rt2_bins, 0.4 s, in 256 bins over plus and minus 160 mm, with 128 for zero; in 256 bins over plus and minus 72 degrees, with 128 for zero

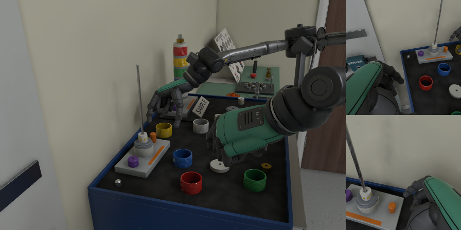R 659 -30 79, 8 49 -87, 99 -14 0, 48, tips 15 3 124, 15 90 126, 6 43 74, -9 41 64, -21 39 58. L 430 245 172, 6 -49 -87, -99 -13 0, 40, tips 15 -9 125, 15 -85 125, 6 -43 74, -10 -40 66, -21 -39 60. Base. Camera 399 733 461, 26 -87 -41, -96 -28 -3

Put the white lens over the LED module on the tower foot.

0 93 66 123 128 129 123 125 128 128 128 128 128 128 128 128 128 128 128 128 128 128 130 128 128 128 128 128 128 150 128 128 128 128 128 128 128 128 128 128 128 128 128 128 128 128 128 128
